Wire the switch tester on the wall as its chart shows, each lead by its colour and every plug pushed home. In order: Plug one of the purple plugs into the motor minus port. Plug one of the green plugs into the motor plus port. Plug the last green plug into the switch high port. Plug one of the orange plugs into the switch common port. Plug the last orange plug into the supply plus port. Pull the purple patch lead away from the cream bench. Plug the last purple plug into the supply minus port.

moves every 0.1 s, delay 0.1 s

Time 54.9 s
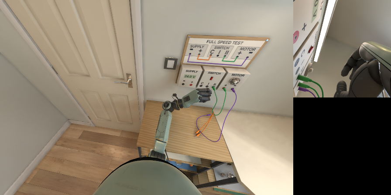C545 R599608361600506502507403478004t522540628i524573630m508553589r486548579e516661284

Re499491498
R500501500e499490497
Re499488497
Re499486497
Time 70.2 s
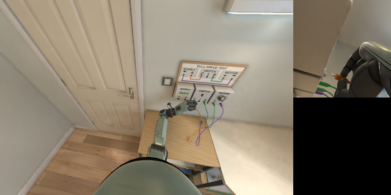C545 R598646375600507506508402479000t523544628i524568631m508554576r486552567e516656293

R501499507
R501500505
R500500504
R500499504
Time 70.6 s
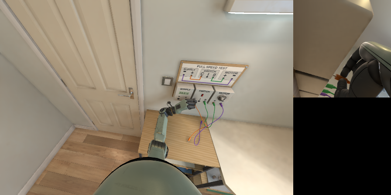C545 R598646379600507506508403479000t523544628i524568631m508554576r486552567e517654297

hold
hold
hold
R498499502t502516492i503485491m500500501r500499501
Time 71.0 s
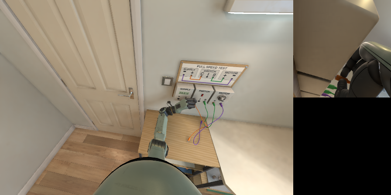C545 R598646380600507506508402479000t522544628i524568631m508554576r486552567e517653297

R497498503t504523486i505478485
R498499506t504524485r500500501
R499500509t505525484i504477484
R500500511t505525485m500500499r500501499
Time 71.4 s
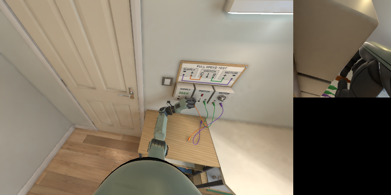C545 R598646381600507506508402479000t521545628i525567631m508554577r486551568e517653299

R501499512
R501499514
R501500515
R501501513
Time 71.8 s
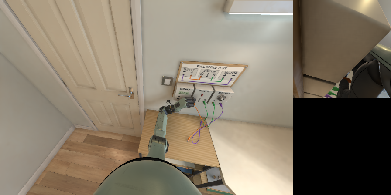C545 R598646384600507506508403479000t517546628i524568631m508554576r486552567e518650303

hold
R499500505
R498500501
hold
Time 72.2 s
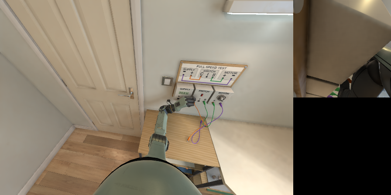C545 R598646385600507506508403479000t517546628i524568631m508554576r486552567e518649304

hold
R498500500t506518490i504482489
R499500499t502506497i501493497
R497500498t499500500i500501500
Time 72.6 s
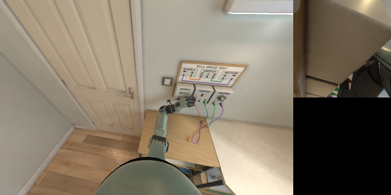C545 R598646384600507507508403479000t518546628i524568631m508554576r486552567e518650302

R494500497t500499500
R487499494
R479499489t500499499i500500499
R471499482t501496500i500503500m500499503r500499503
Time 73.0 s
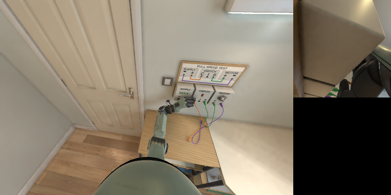C545 R595646382600507506508403479000t517545628i524569631m508554576r486552567e516652299

R468499476t503498500i500501500m500498508r500499506
R479503472499502503500t504496501i500503500m500499510r500499506
R493508472498505509500m500499509r500499506
R502511477495508518500m500500506r500499506
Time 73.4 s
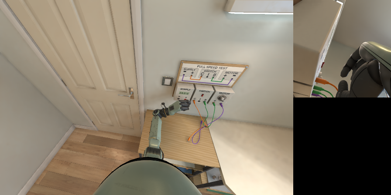C545 R584646372599510506510403480000t520542628i524571631m508552583r486551572e510660287

R505512481491510526500r500498505
R505513484489508530500t501499500m500501502r500498504
R504514486488505531500r500499502
R505514486487501531500
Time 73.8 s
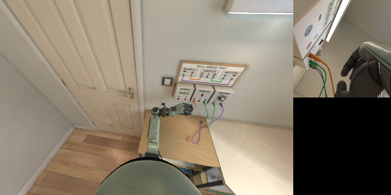C545 R585653362590543491542410488003t522540629i524573631m508552588r486549578e508663282

R507515487486497530500
R507516487485493529500
R507516489484489528500
R507516489484486526500
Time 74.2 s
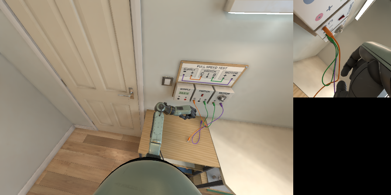C545 R587661356562576481578438508004t522540629i524573631m508553589r486548579e510663281

R507517489484483524500
R507517490484480523500
R507517490485478521500
R507517491486477519500
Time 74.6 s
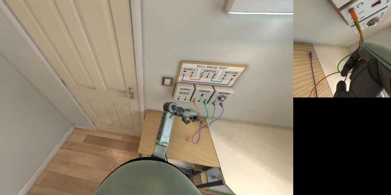C545 R589669351537588472588476541004t522540629i524573631m508553589r486548579e516663279

R507518491487475518500
R506517492489473517500
R506517492491472516500
R506518492492471514500
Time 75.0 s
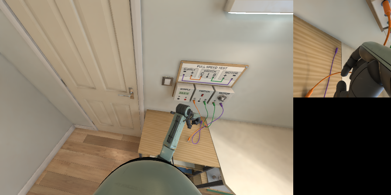C545 R591677347524590465568510573004t522540629i524573631m508553589r486548579e523662277

R505518492494470513500
R505518492497469513500
R505517492499469513500
R505517492501469513500
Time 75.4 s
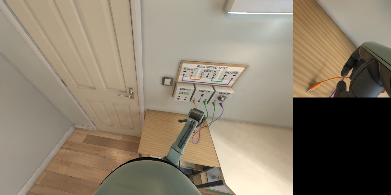C545 R593685343522592467525528593004t522540629i524573631m508553589r486548579e529662275

R505518492504469513500
R505518493507470512500
R505518493509471512500
R505517493511474512500
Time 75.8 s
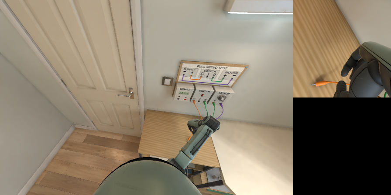C545 R595693341517597481475523594004t522540629i524573631m508553589r486548579e537660272

R505516494512479511500
R503516496510486509500
R502516497506492506500
R501509498503496502500
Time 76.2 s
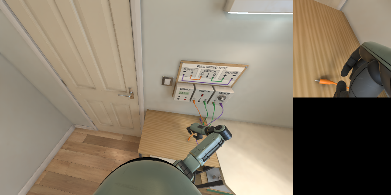C545 R597701339504600501443502582004t522540629i524573631m508553589r486548579e545657270

R500503499
hold
hold
R497502499501497499500t500499500i499501500
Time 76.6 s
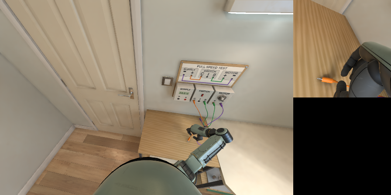C545 R597703339502600504440499580004t522540629i524573631m508553589r486548579e546657270

R495505499503493497500t500496500i499504499
R494506498504491495500
R494506498505490495500
R495506499505489495500
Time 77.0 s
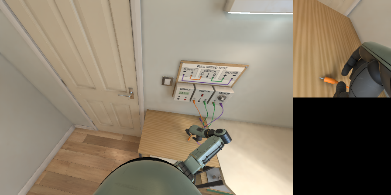C545 R595705338506600508434498575008t522537629i524576630m508553589r486548579e544658269

R497507499505489495500
R498508499504491495500
R498510499503493496500
R498512500502495498500
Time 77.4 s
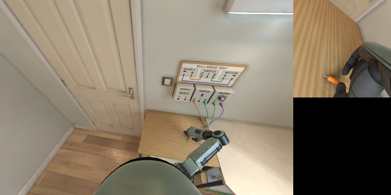C545 R594708338512598516423499563010t522536629i523577630m508553589r486548579e542659267

R499513500
R500511500
R500507500
R500503500
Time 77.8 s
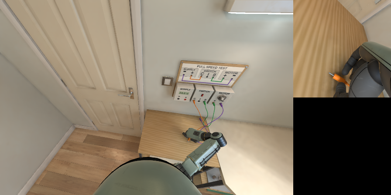C545 R594713338513597519420499560010t522536629i523577630m508553589r486548579e542659267

hold
hold
Rt500504500i500497500
Rt500505500i501495500
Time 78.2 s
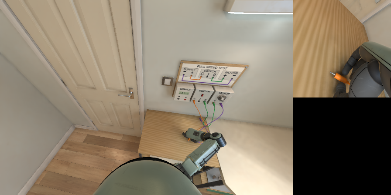C545 R594714338513597519420499560010t522536629i523577630m508553589r486548579e542659267

hold
Ri501495500
Ri500495500
hold
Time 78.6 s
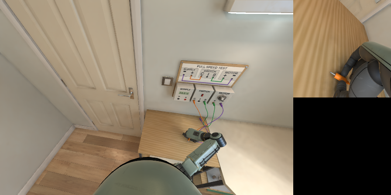C545 R594714338513597519420499560003t522541629i524572630m508553589r486548579e542659267

Rt500503500i500495500
Rt500501499i500498499
Rt501505497i501495497m500500498r500500498
Rt501509495i502491495m500500496r500500496
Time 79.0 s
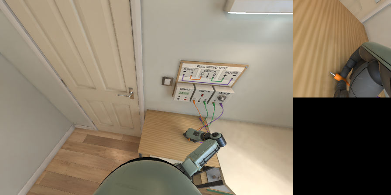C545 R594714338513597519420499560000t522541629i524568631m508553589r486548579e542659267

Rt501510495i502491495
Rm500500496r500500496
Ri501492496m500500496r500500497
Rm500500496r500500497
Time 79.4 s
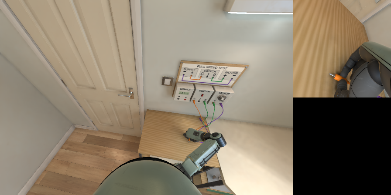C545 R594714338513597519420499560000t522543628i525567630m508553585r486549575e542659267

Rm500500496r500501497
hold
Rm500500496r500501497
hold
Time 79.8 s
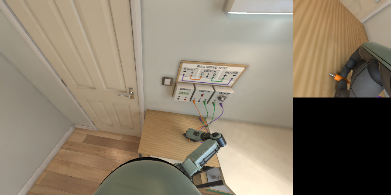C545 R594714338513597519420499560000t522543627i525567630m508553580r486549572e542659267

Ri502491496m500500497r500501497
Rm500501498
hold
Rt501509496r500501499
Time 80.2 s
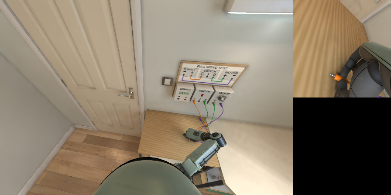C545 R594714338513597519420499560000t522543628i525567630m508553577r486550568e542659267

hold
hold
R500495500
R499488499
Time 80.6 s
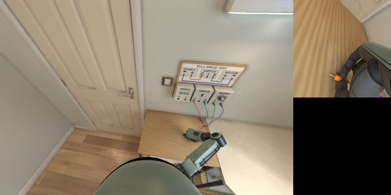C545 R594714338513597519420499560000t522543628i526566631m508554576r486551568e542659267

R499478499
R498471499499501499500
R497469498496507495500
R495471498493513491500
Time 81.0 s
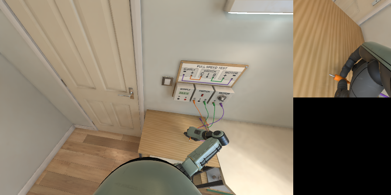C545 R593705338514597518420500560000t521543628i526566631m508554576r486551568e541660267

R493471499492517489500
R493471499491523488500
R493472499491528488500
R493475500493531489500
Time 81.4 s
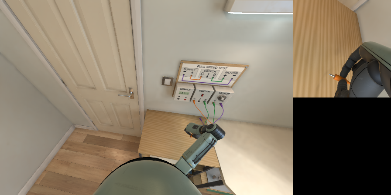C545 R592692336532595501440519578000t521543628i526566631m508554576r486551568e533663266

R493478501496533490500
R493479502499533491500
R494480502501533491500
R494482502503533491500
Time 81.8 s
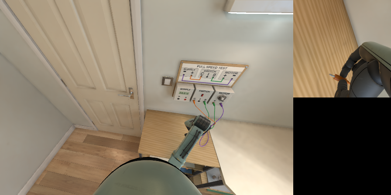C545 R589681336540589476488531594000t521543628i526566631m508554576r486551568e526665268

R493483503505533490500
R494484504507532489500
R494484505509531489500
R493485506511530488500
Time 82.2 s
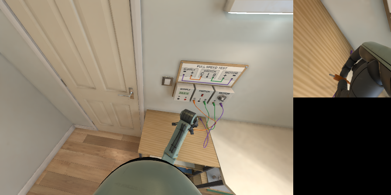C545 R586673336537585463540521589000t521543628i526566631m508554576r486551568e520665270

R493486507512529486500
R493486508513528485500
R493486508514526484500
R493487510515525482500
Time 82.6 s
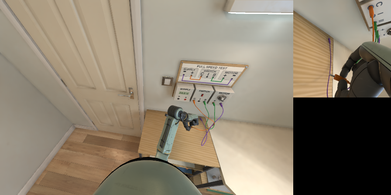C545 R583667339537585463577495564000t521543628i526566631m508554576r486551568e515666272

R494487511516523479500
R494487513516520477500
R493488515515517475500
R493489516515514472500
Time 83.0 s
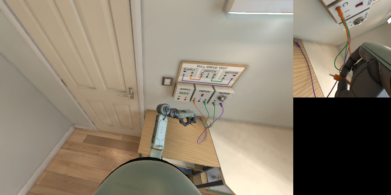C545 R581661344550581469586458529000t521543628i526567631m508554576r486551568e510665275

R494490517514511470500
R495490518513507469500
R495490520511503468500
R496491522510498467500
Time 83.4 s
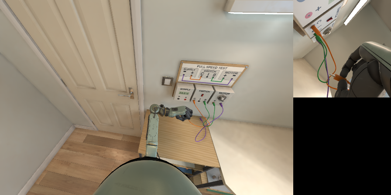C545 R579655352577558474561421502000t521543628i526566631m508554576r486551568e506664279

R498492524509494468500
R499492525507491472500
R500492524505491477500
R502492525503494486500
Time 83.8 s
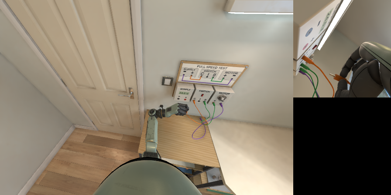C545 R578649363597519486518402492000t521543628i526566631m508554576r486551568e507662284

R503494522501497494500
R502496512
hold
hold
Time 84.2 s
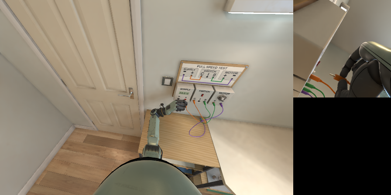C545 R579646372600506492505401490000t521543628i526566631m508554576r486551568e509658291

hold
hold
hold
hold
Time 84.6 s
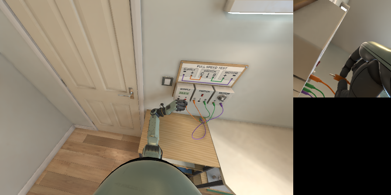C545 R579646372599506492505401490000t521543628i526566631m508554576r486551568e509658291

hold
hold
hold
hold
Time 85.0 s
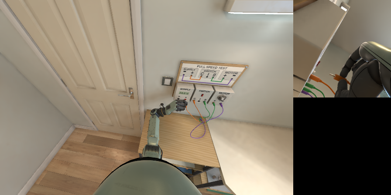C545 R579646372599506492505401490000t521543628i526566631m508554576r486551568e509658291

hold
hold
hold
hold
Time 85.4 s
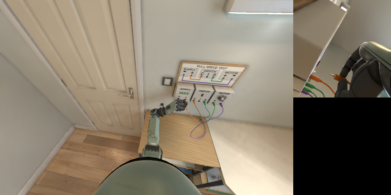C545 R579646372599506492505401490000t521543628i526566631m508554576r486551568e509658291

R501500503505497500500
R502501505509495500500
R503501505510494500500
R504500505509494500500
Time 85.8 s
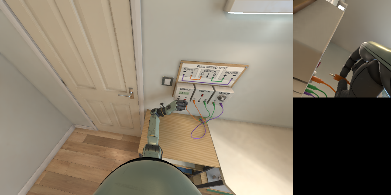C545 R580646373600506496506401484000t521543628i526566631m508554576r486551568e509657292

R502500503505496500500
hold
R500500500500500500500
hold
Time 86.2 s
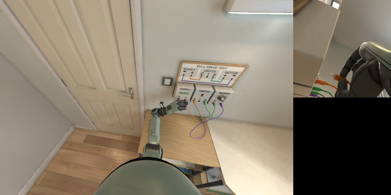C545 R581646375600506503507403476000t521543628i526566631m508554576r486551568e509657293

R500500501
R501500506
R502499512
R502499512
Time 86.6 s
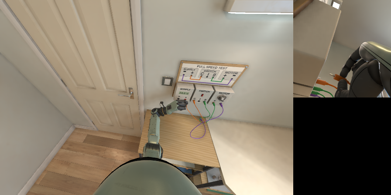C545 R581646376600506503507403476000t521543628i526566631m508554576r486551568e510656294

R502499509
R501500507
R501499505
R500499504
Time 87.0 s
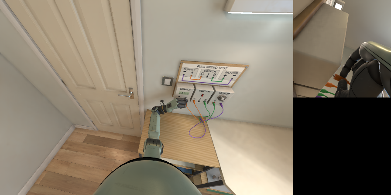C545 R582646380600506502507403476000t521543628i526566631m508554576r486551568e511653299

R499499504
R497498503
R497497503
Rt503510496i501491495
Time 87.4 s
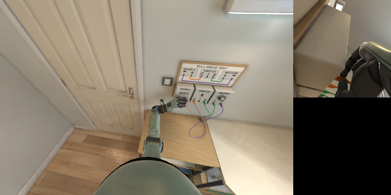C545 R581646382600506502507403476000t520543628i526566631m508554576r486551568e510652301

R498499502
hold
hold
hold
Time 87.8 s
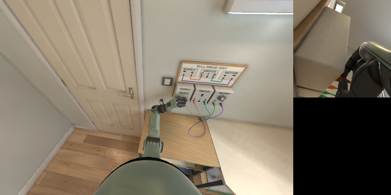C545 R581645382600507503507403476000t520543628i525566631m508554576r486551568e510652301

hold
R500499502t504513494i502489493
R500500503t506520489i504482488m500500501r500500501
R500500506t506524486i505478485
R501500509t506525485
